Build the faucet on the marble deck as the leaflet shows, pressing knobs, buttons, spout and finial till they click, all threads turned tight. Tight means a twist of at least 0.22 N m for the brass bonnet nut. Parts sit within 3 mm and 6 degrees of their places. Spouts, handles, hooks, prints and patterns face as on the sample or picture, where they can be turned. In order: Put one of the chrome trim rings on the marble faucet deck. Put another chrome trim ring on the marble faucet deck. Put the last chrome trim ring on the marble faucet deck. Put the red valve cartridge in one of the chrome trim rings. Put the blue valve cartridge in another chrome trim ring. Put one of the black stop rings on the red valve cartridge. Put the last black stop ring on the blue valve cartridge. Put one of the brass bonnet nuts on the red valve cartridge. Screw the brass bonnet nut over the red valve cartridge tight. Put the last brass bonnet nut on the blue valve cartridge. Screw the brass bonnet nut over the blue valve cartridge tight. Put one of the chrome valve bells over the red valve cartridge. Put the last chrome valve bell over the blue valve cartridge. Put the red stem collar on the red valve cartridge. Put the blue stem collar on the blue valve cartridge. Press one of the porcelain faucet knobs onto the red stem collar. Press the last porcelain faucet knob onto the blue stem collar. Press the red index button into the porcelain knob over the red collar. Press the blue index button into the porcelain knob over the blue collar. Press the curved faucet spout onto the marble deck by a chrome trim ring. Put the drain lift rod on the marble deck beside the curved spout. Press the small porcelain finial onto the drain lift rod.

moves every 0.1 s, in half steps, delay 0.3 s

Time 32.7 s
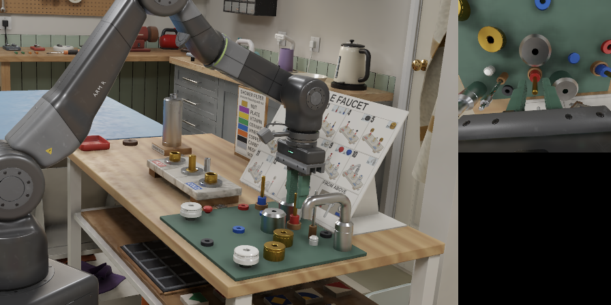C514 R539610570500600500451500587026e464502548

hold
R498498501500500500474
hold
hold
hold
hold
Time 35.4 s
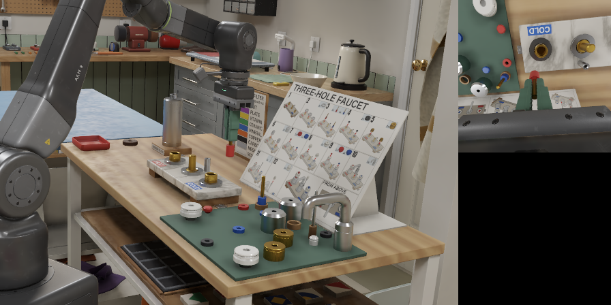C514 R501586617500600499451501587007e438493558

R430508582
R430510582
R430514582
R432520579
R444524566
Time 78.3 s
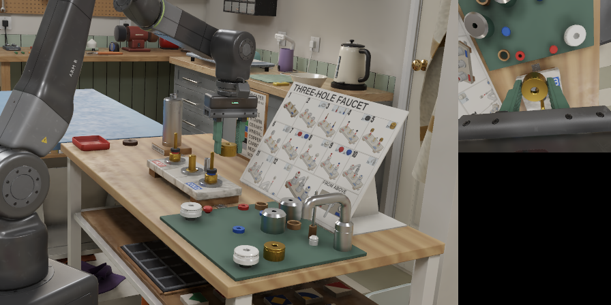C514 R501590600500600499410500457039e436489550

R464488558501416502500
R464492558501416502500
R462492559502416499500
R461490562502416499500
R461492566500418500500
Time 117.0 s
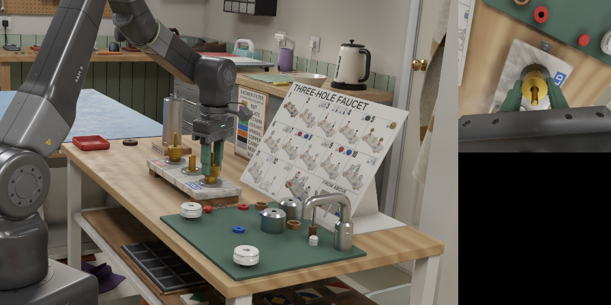C514 R493607614500600500440500420038e438495562

R499502498500616500500
R499502498500614500500
R499502498500614500500
R499502498500614500500
R499502498500614500500
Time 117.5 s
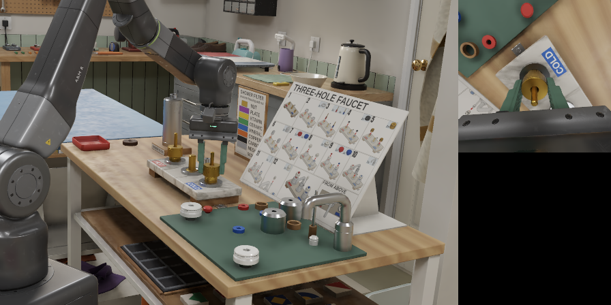C514 R493607614500600500401500515038e438495563

R501502497500614500500
R501502497500614500500
R501502497500614500500
R499502496500614500500
R499502496500616500500
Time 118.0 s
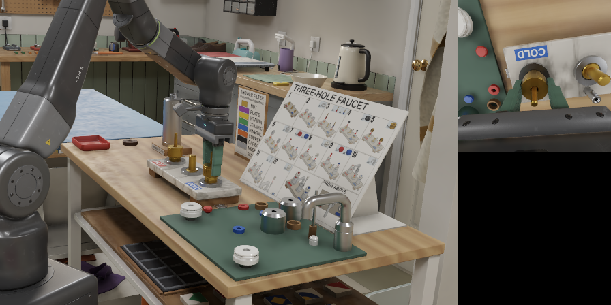C514 R493607614500600500464500593038e438495563

R499502496500616500500
R499502496500614500500
R499502496500614500500
R499502496500614500500
R499502496500612500500
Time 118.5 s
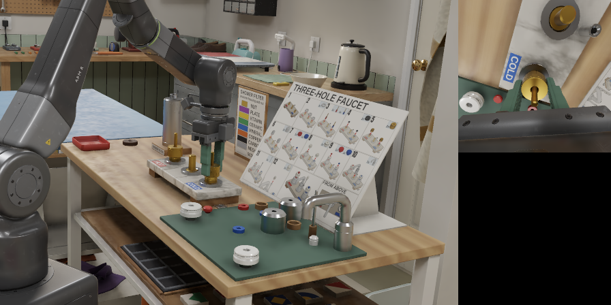C514 R493607614500600500565500576038e438495563

R499502496500600500500
R499502496500582500500
R499502496500548500500
R499502496500518500500
hold
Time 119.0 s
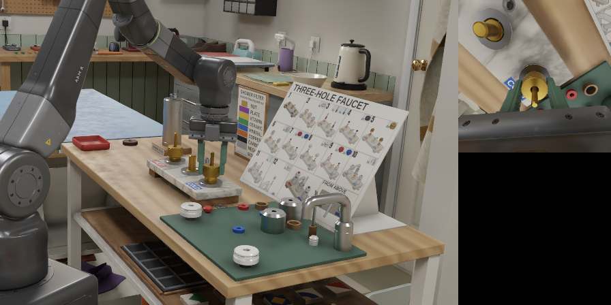C514 R493607614500600500599500486038e438495563

hold
R499502496500500500514
hold
hold
hold
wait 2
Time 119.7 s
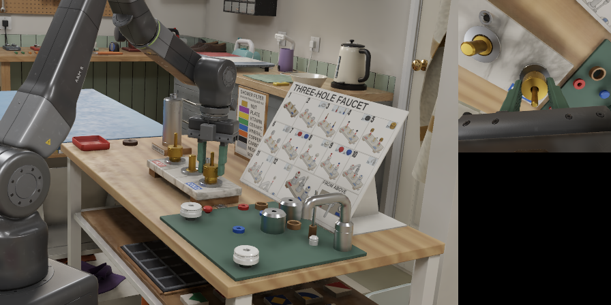C514 R493607614500600500594500465038e438495562

R497498499500494500500
R498498501500466500500
R500498500500432500500
R500498500500406500500
R500498500500390500500
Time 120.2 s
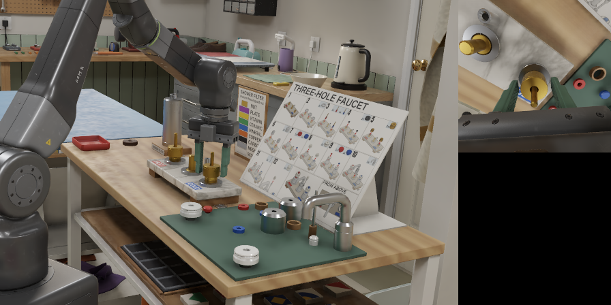C514 R493608613500600500594500466052e438495563

R497498499500382500500
R497498499500380500500
R499498498500382500500
R499500498500382500500
R499500498500382500500
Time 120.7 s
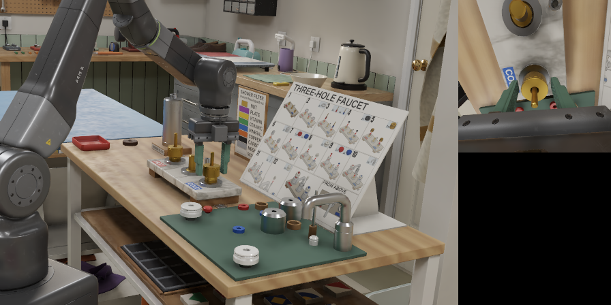C514 R493608614500600500586500551052e438495563

R499498498500380500500
R499498498500380500500
R499500498500382500500
R497500499498382501500
R497498499498382501500
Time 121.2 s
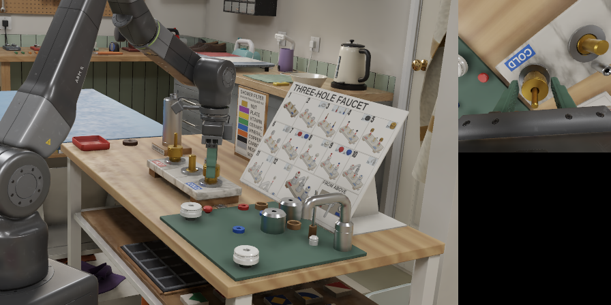C514 R493608614500600500491500600052e438495563

R500498500500382500500
R500498500500380500500
R499498498500380500500
R497498499500382500500
R499498498500382500500
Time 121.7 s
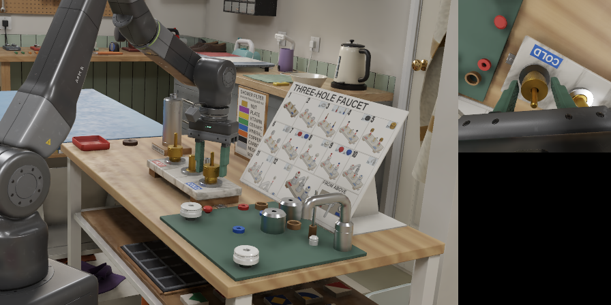C514 R493608614500600500407500536052e438495563

R499500498500382500500
R499500498500382500500
R497498499500380500500
R497498499500380500500
R499498498500384500500
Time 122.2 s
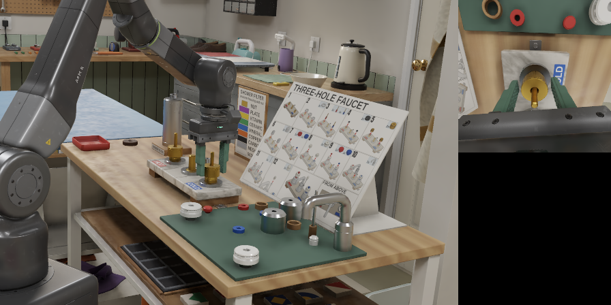C514 R493608614500600500427500432052e438495563

R499500498500396500500
R500500500500416500460
R498498501500450500460
R497498499500482500460
hold
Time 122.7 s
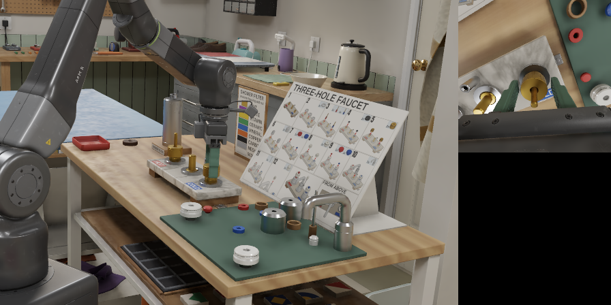C514 R493608614500600500525500403052e438495563

R499498498500502500461
hold
hold
hold
R499500498500534500500
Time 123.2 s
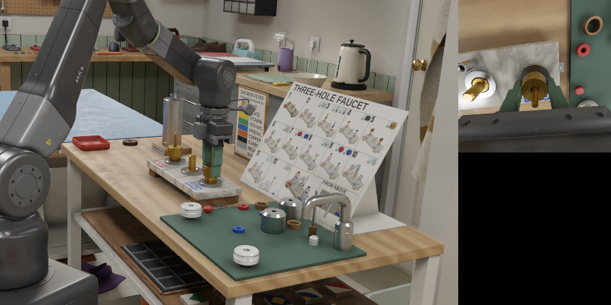C514 R493608614500600499546500411039e438495563

R499500498500572500500
R499500498500598500500
R499500498500610500500
R499500498500616500500
R499500498500620500500
R499500498499620498500
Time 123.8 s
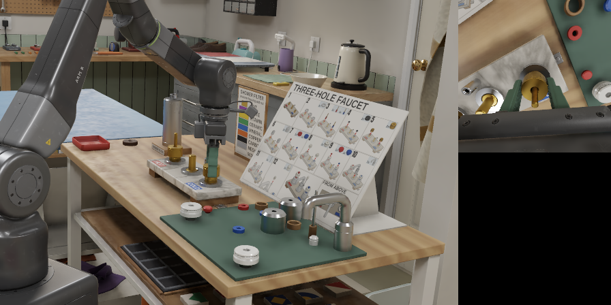C514 R493608614500600500501500400039e438495563

R499500498499618498500
R499500498500618500500
R499500498500620500500
R499500496499620498500
R499500496499618498500
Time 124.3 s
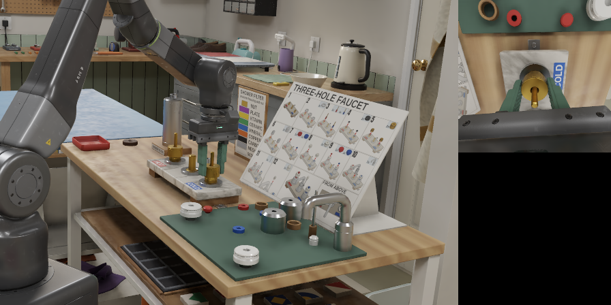C514 R493608614500600500411500454039e438495563

R499500496499618498500
R499500496499620498500
R499500496499620498500
R499500496499618498500
R499500496499618498500
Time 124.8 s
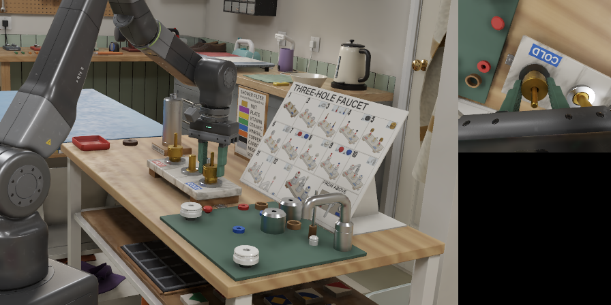C514 R493608614500600500420500560039e438495563

R497500497500620500500
R497500499500620500500
R497500499498618501500
R497500499500618500500
R497500499500618500500
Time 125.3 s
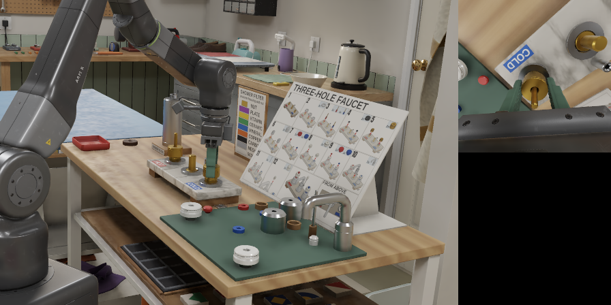C514 R493608614500600500519500598039e438495563

R499500498500620500500
R499500498500618500500
R499500498500604500500
R499500498500584500500
R499500498500550500500
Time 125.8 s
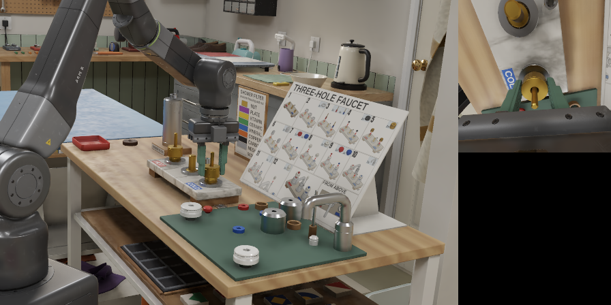C514 R493608614500600500597500526039e438495563

hold
hold
hold
R499500498500500500513
hold
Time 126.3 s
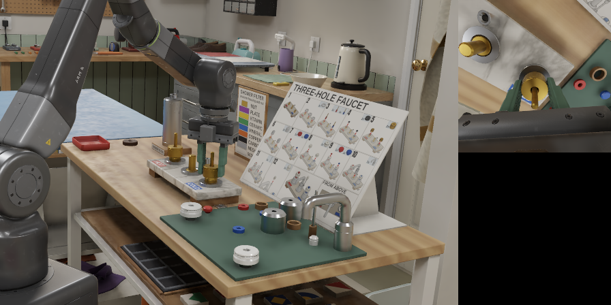C514 R493608614500600500593500464039e438495563

hold
hold
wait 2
R497498499500482500500
R497498499500448500500
R497498499500416500500
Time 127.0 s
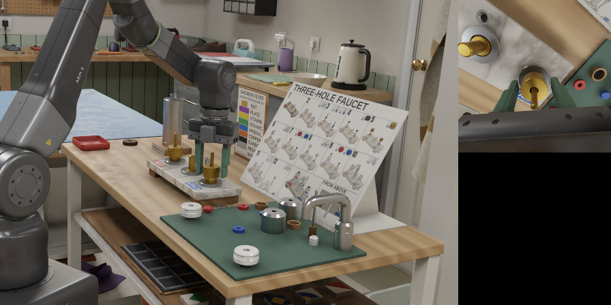C514 R493608614500600500593500464052e438495563

R500498500500396500500
R500498500500386500500
R499498498500382500500
R499498498500380500500
R499498498500380500500
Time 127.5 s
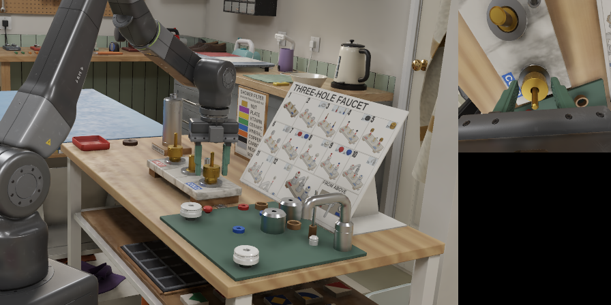C514 R493608614500600500595500531052e438495563

R497500499500382500500
R497500499500382500500
R499498498498382501500
R499498498498382501500
R499498498500380500500
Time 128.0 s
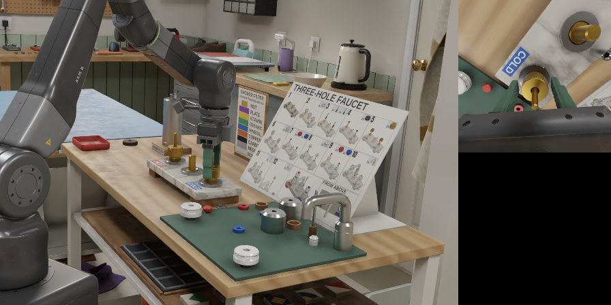C514 R493608614500600500514500599052e438495563

R499498498500380500500
R499498498500382500500
R498500501500382500500
R497500499500382500500
R497498499500380500500
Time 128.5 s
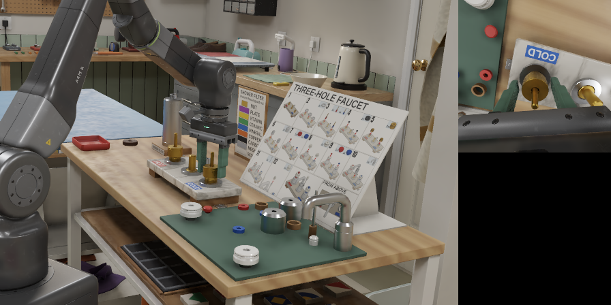C514 R493608614500600500417500556052e438495563

R499498498500380500500
R499498498500382500500
R499498498500382500500
R499498498500382500500
R499498498500382500500
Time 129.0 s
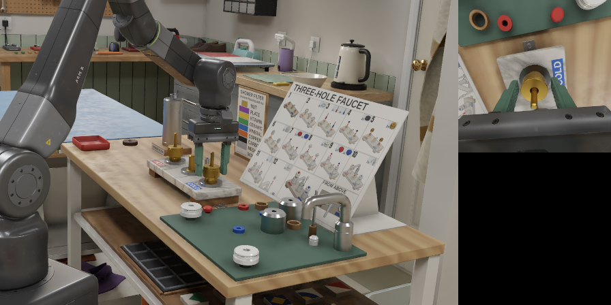C514 R493608614500600500414500449052e438495563

R498500501500380500500
R498500501500388500500
R499498498500404500500
R499498498500432500460
R499498498500468500460
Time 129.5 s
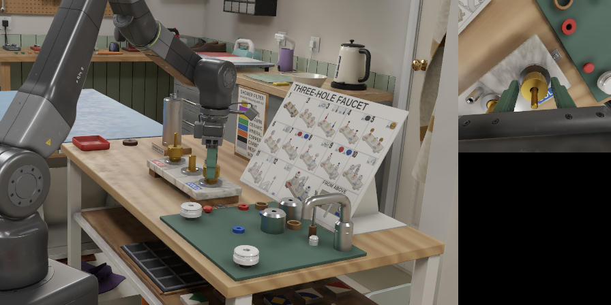C514 R493608614500600500507500400052e438495563

R499498498500492500460
R499498498502500499460
R499498498502502499490
R499498498500502500490
R499498498500500500490
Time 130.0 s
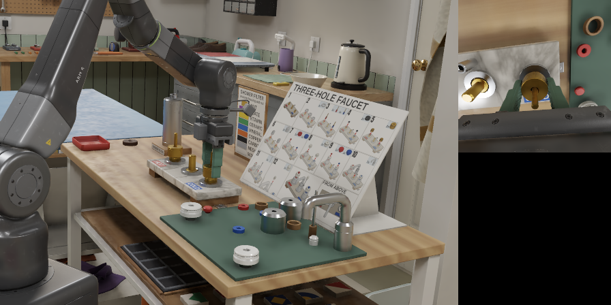C514 R493608614500600499546500411039e438495563

hold
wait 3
R499500498500536500500
R499500498500572500500
R499500498500596500500
R499500498500610500500
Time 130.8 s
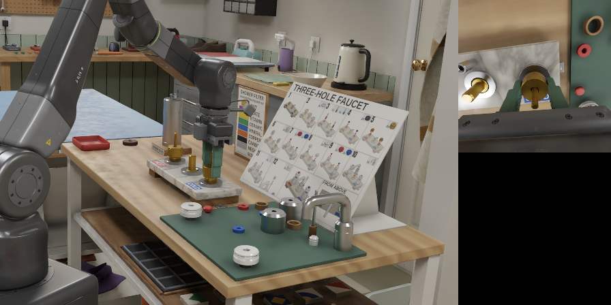C514 R493608614500600500543500410039e438495563

R499500498500618500500
R499500498499620498500
R499500498499620498500
R499500498500618500500
R499500498500618500500
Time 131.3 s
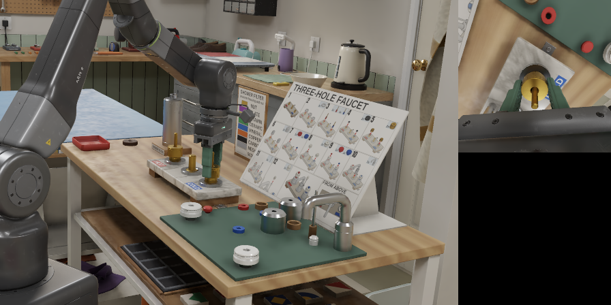C514 R493608614500600500449500414039e438495563

R499500498500620500500
R499500498500620500500
R499500498500618500500
R499500496500618500500
R499500496500620500500
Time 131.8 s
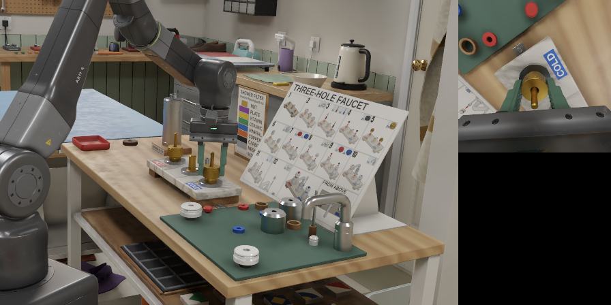C514 R493608614500600500400500509039e438495563

R499500498499620498500
R499500498499618498500
R499500498500618500500
R499500498500618500500
R499500498500620500500
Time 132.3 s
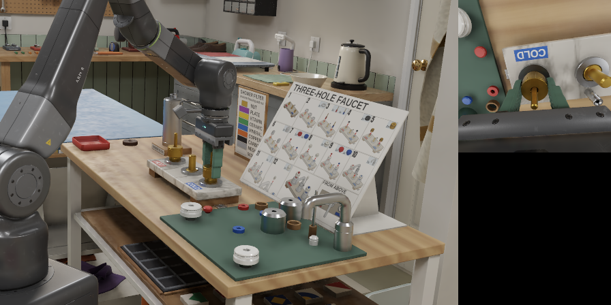C514 R493608614500600500464500593039e438495563

R499500498500620500500
R499500498500618500500
R499500498500618500500
R499500498500620500500
R499500498500618500500
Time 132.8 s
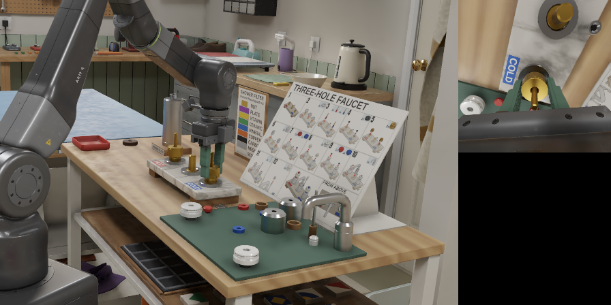C514 R493608614500600500568500573039e438495563

R499500498500604500500
R499500498500584500500
R499500498500550500500
hold
hold
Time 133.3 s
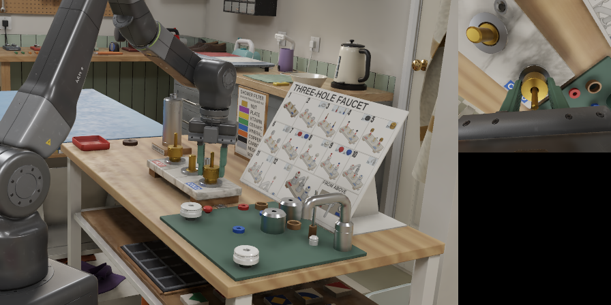C514 R493609614500600500598500478039e438495563

hold
R499500498500500500513
hold
hold
hold
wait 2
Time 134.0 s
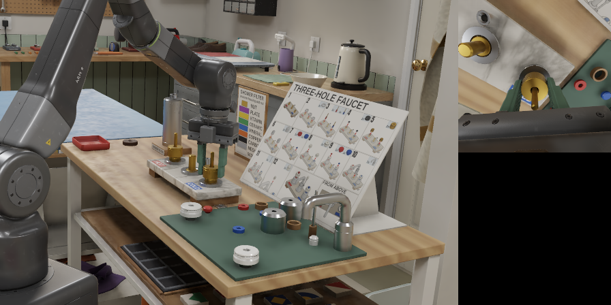C514 R493609614500600500593500464047e438495563

R497498499500482500500
R497498499500452500500
R499498498500424500500
R499498498500402500500
R499498498500392500500
R497498499500390500500
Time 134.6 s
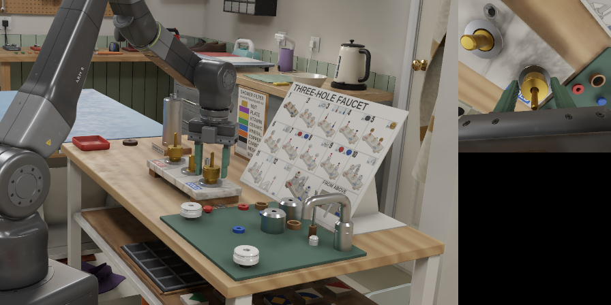C514 R493609614500600500598500480052e438495563

R498498501500390500500
R500498500500390500500
R499500498500390500500
R499500498500390500500
R499498498500390500500
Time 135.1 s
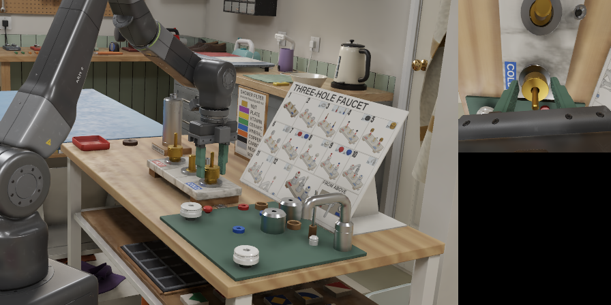C514 R493609614500600500571500571052e438495563

R499498498500390500500
R497498499500390500500
R497498499500390500500
R499498498500390500500
R499498498500390500500
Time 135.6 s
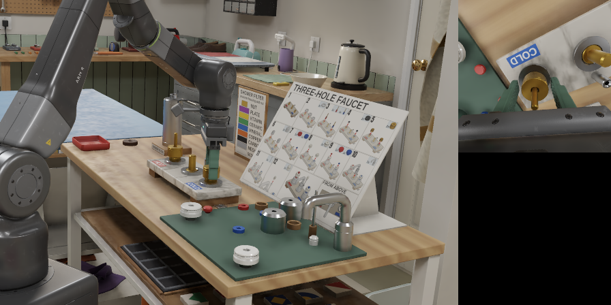C514 R493609614500600500475500597052e438495563

R499500498500398500500
R497500499500412500500
R499498498500438500460
R499498498500470500460
R500498500500492500460
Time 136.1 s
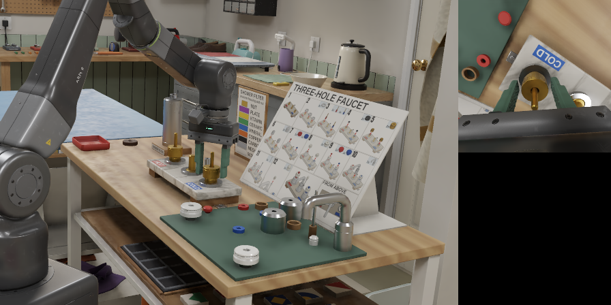C514 R493609614500600500405500530052e438495563

hold
R497498499500502500461
hold
R499498498499518498500
R499500498499550498500
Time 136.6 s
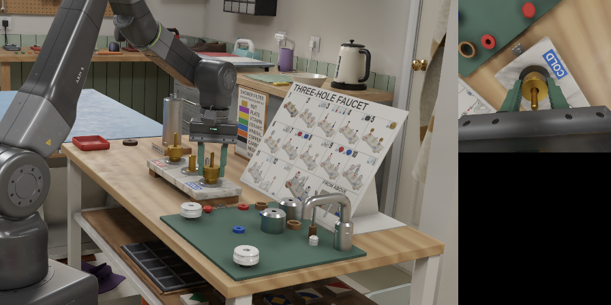C514 R493609614500600500400500501039e438495563

R499500498500580500500
R499500498500600500500
R499500498499612498500
R499500498499614498500
R499500498500614500500
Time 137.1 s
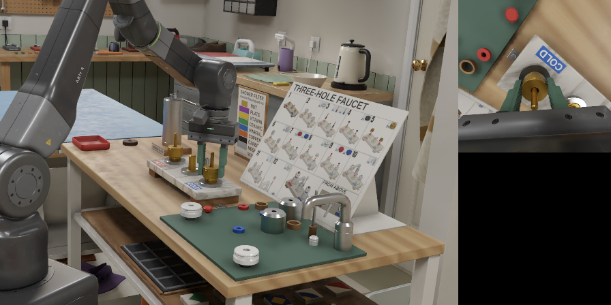C514 R493609614500600500406500535039e438495563

R499500498500616500500
R499500498500616500500
R499500498500614500500
R499500498500614500500
R499500498500616500500
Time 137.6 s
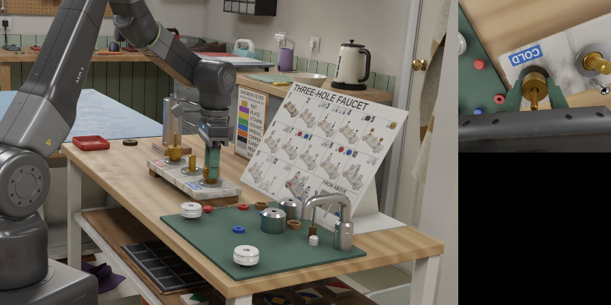C514 R493609614500600500486500599039e438495563

R499500498500610500500
R499500498500598500500
R499500498499570498500
R499500498500534500500
R497500499500512500500
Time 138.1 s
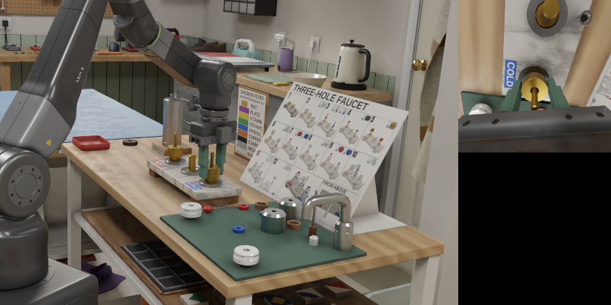C514 R493609614500600500578500563040e438495563

hold
hold
R499498498500504500514
hold
hold
